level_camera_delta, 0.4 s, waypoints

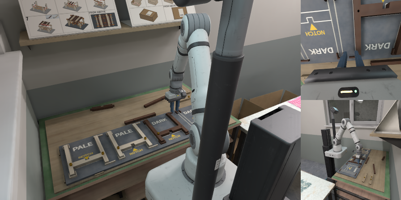R 133 681 1025, 0 100 -1, -89 -1 -46, 23. Base. Camera 751, -1 51 86, 100 1 0

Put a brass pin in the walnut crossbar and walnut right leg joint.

R582500646501500500500 B500500500
